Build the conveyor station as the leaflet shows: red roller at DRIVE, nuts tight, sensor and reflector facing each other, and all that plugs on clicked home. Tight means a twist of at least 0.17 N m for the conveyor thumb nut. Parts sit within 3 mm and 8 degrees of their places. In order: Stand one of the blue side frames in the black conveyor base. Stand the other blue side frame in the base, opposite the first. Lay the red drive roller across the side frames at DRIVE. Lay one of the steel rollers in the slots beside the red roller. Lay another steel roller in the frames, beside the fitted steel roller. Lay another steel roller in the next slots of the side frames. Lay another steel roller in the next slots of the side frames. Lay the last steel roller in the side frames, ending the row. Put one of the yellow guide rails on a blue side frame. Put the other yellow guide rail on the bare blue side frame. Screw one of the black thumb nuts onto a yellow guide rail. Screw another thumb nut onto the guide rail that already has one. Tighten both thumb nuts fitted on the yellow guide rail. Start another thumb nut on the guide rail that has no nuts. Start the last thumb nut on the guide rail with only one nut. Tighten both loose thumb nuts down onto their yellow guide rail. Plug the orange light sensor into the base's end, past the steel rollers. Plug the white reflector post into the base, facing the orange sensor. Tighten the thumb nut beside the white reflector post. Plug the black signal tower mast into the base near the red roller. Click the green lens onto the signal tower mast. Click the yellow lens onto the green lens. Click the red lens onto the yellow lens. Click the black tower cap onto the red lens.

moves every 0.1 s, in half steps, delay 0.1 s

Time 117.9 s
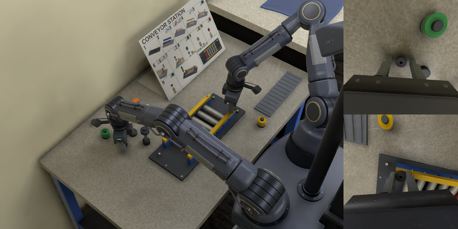C551 R550843534500600500463500407025e614746558 L441862504500600500502500600044e493767458

L502498498500500500460
L502498498
L502498498500500502464
hold
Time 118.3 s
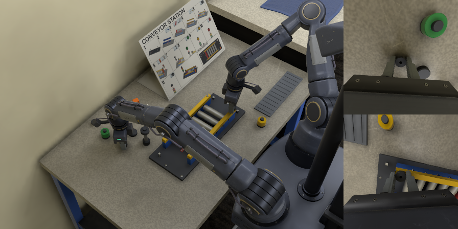C551 R550843534500600500463500407025e614746558 L441862505500600500502500600026e493767458

hold
hold
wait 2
L500460500
L500420500
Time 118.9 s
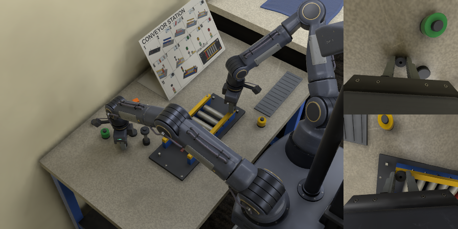C551 R550843534500600500463500407025e614746558 L441861504500600499502501600026e493767458

L502394500
L510396495500494498500
L529410490500464498500
L553434482500432500500
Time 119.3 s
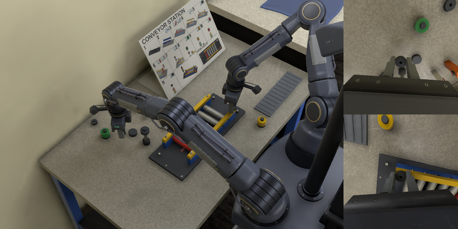C551 R550843534500600500463500407025e614746558 L441840504500600500497500600026e496756455

L574464474500414500500
L586484471500410500500
L590496468500412500500
L592498468500410500500
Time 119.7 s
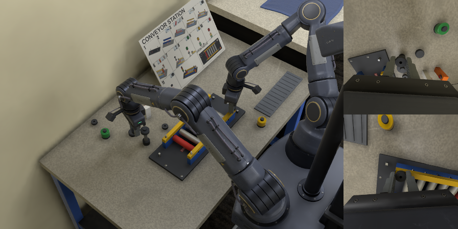C551 R550843534500600500463500407025e614746558 L457833499500600500440500580026e507740452

L590498468500412500500
L590498468500412500500e560456493
L590496468500410498500
L588496469500412498500
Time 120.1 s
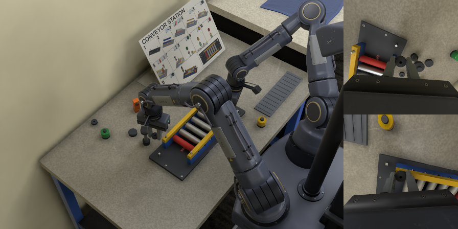C551 R550843534500600500463500407025e614746558 L476833493499600500404499529026e521728450

L592498470498410500500
L592498468498412500500
L590498468500412500500
L586502469500414498500e592486516
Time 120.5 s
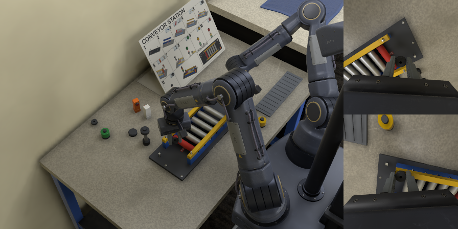C551 R550843534500600500463500407025e614746558 L495833486500600500407500464026e536721449

L566516476500434498500e583504535
L545526484498454500500e560514539
L521520490498476500500e526512524
Le507504509
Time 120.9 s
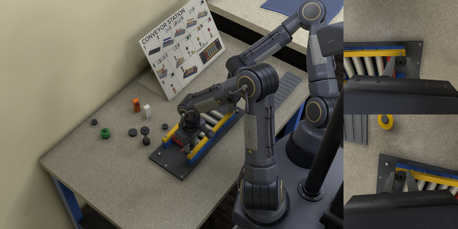C551 R550843534500600500463500407025e614746558 L507837482500600499431499428026e552720454

L502500498
hold
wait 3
L500500500
hold
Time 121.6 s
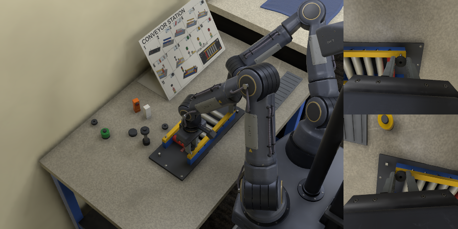C551 R550843534500600500463500407025e614746558 L508837482500600499431500427026e553721455

hold
L502500498
hold
L502506498
L502516496e499510514
L500522496e500514520
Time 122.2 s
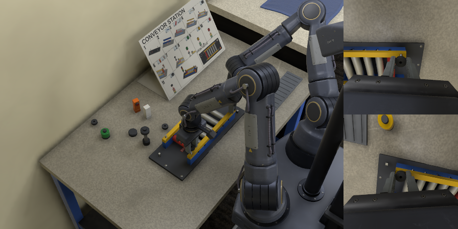C551 R550843534500600500463500407025e614746558 L508838482500600499431500427026e553721456

L500520498e500514520
L500516498e502512518
L502514498e504512518
L502510498e501508514
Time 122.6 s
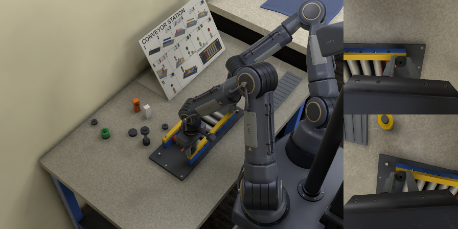C551 R550843534500600500463500407025e614746558 L508842482500600499431500427026e553724460

L502506498500500500500e501506508
hold
hold
hold
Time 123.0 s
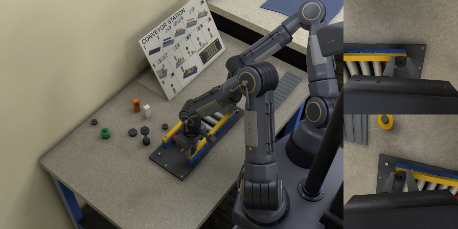C551 R550843534500600500463500407025e614746558 L508843482500600500431500427026e553725461

R502502498500546500500 L502502498500546500500
R502500498500592500500 L502502498500592500500
R502500498500612500500 L502502498500612500500
R502500498500616500500e491480483 L502502498500614500500
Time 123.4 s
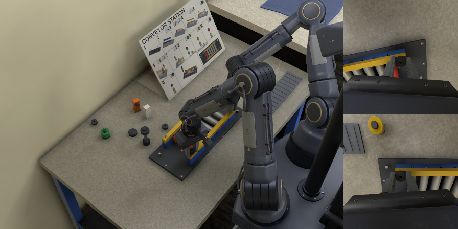C551 R550843534500600500436500423025e613743556 L508843482500600500412500452026e550723458

R502500498500614500500 L502502498500614498500
R502500498500612500500 L502502498500614498500
R502500498500614500500 L502502498500616498500
R502500498500612500500 L502502498500614498500
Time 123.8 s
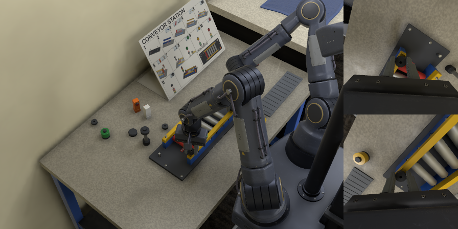C551 R550843534500600500400500497025e611738552 L508843482500600499406500533026e541721452

R502500498500614500500 L502502498500616498500
R502500498500614500500e487484483 L502502498500616498500
R502500498500614500500 L502502498500616498500
R502500498500612500500 L502502498500614498500
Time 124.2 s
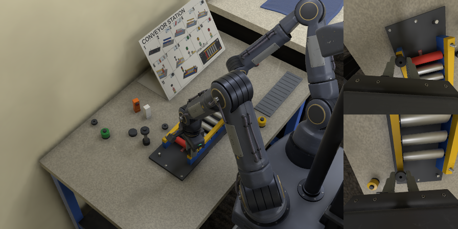C551 R550843534500600500430500572025e608734547 L508843482499600500462500592026e533720446

R502500498500614500500 L502502498500616498500
R502500498500614500500 L502502498500614498500
R502500498500614500500 L502500498500614498500
R502500498500616500500 L502500498500618500500
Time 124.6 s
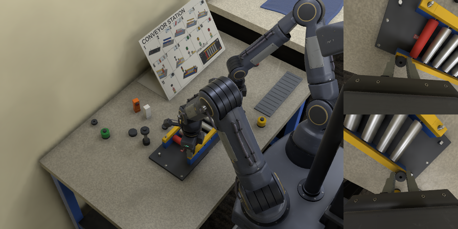C551 R550843535500600500505500600025e606730542 L508843482500600500541500591026e525720440

R502500498500616500500e486490479 L502500498500618500500
R502500498500612500500 L502500498500614500500
R502500498500614500500 L502500498500614500500
R502500498500614500500 L502500498500614500500
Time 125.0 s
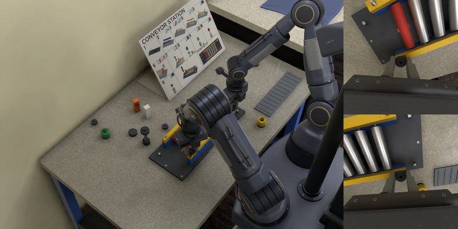C551 R550843535500600500578500563025e603726537 L508843482500600500596500529026e518722435

R502500498500614500500 L502500498500614500500
R502500498500612500500 L502500498500614500500
R502500498500616500500 L502500498500616500500
R502500498500614500500e484492477 L502500498500614500500
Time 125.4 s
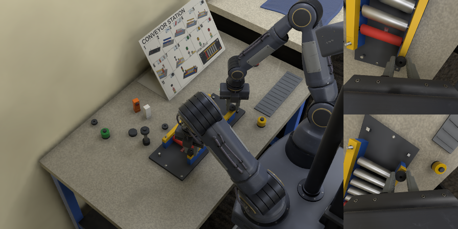C551 R550843535500600500599500484025e599723530 L508843482500600500586500449026e512725431

R502500498500612500500 L502500498500612500500
R502498498500614500500 L502500498500612500500
R502498498500612500500 L502500498500612500500
R502500498500612500500 L502500498500614500500
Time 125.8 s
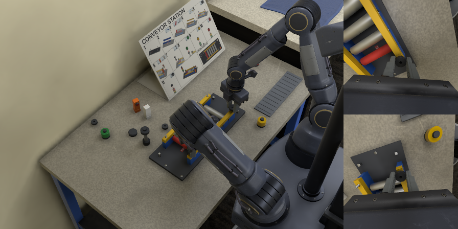C551 R550843535500600500554500416025e596721524 L508843482500600500519500402026e506729427

R502500496500612500500e461492443 L502500498500614500500
R502500496500612500500e445494418 L502500498500612500500
R502500496500610500500e438500409 L502500498500610500500
R502500496500602500500e436512407 L500500498500602500500
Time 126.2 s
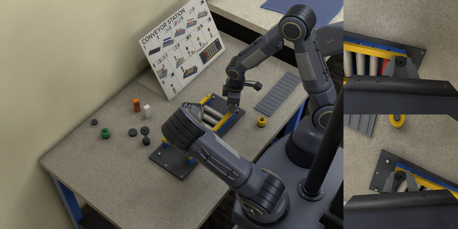C551 R550843535500600500474500403025e588719512 L508843482500600500441500420026e500733424

R502500498500570500500e450514428 L500500498500572500500
R502500498500530500500
L502500498498506500500
hold
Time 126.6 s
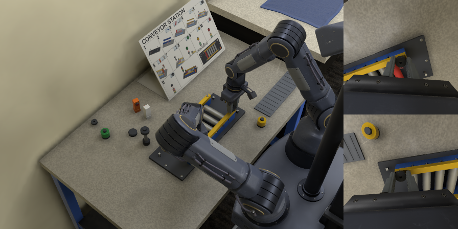C551 R550843535500600500431500428025e579721498 L508843482500600500409500459026e497735422

hold
R502500498500500500510 L500500498500500500510
R502500498500500500506 L500500498500500500506
hold
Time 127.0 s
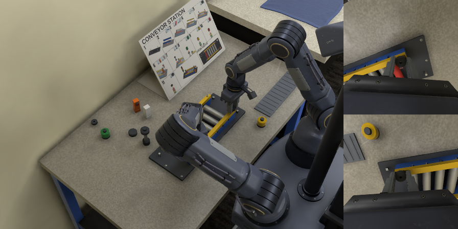C551 R550843535500600500430500428028e579721498 L508843482500600500409500459026e497736422

hold
hold
hold
R502498500500498500500 L502498500500496500500
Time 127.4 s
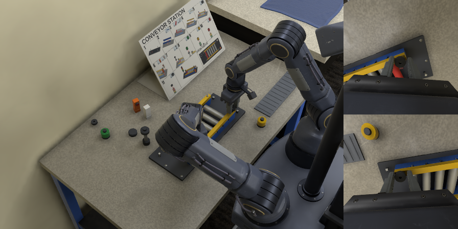C551 R550844534500600500431500428031e579721498 L507844482500600500409500459032e497736422

R502498500500462500500e496502494 L502498500500462500500
R502498500500418500500e500502502 L502498500500418502500
R502498498500392500500 L504498500500392502500
R502498500498388500500 L504498500500388500500
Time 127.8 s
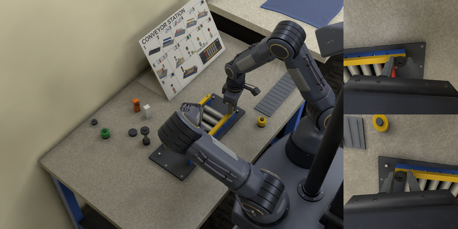C551 R550843534500600500462500407031e579721498 L507844482500600500431500428032e499734423

R502500500498384500500 L502498500500384500500
R500500500500386502500 L500500500500386500500
R502498500500386502500 L502498500500386500500
R502498500500388500500 L502498500500386500500
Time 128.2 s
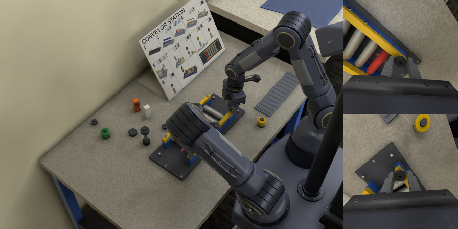C551 R550844534500600500545500411031e584720507 L507844482500600500508500400032e504730426

R502498500500388500500 L502498498498388502500
R502500500500386500500 L502500498498388502500
R502498500500386500500 L502498500500386500500
R502498498500386500500 L502498500502384500500
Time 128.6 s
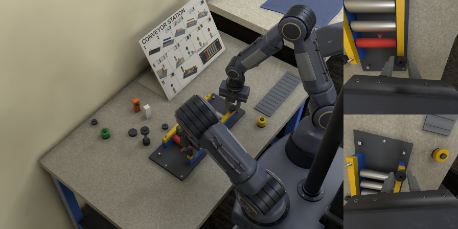C551 R550844535500600500596500473031e590720515 L508844482500600499579500438032e510726430

R500498498500388500500 L500498498500386500500
R502500498498388500500 L502500498500386500500
R500500500498386500500 L502500500500386500500
R502498500500388500500 L502498500500388500500
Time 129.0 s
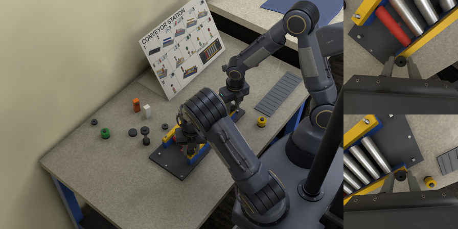C551 R550844534500600500585500552031e594721522 L508844482500600500598500518032e516723434

R502498498500386502500 L502498498498388500500
R502500498500386502500 L502498498500386500500
R502500498500388500500 L502500500500388502500
R500498498500388500500 L502500498500386500500
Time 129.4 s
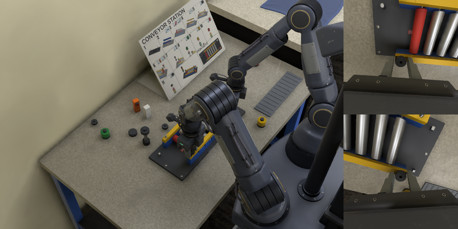C551 R550844535500600500519500598031e598723529 L508843482500600500554500584032e523721439

R500498500500386500500 L500500498500386500500
R502500500500386500500 L500498498500386500500
R502500498500384500500 L502498500500386500500
R502498498500386500500 L502498500500388500500
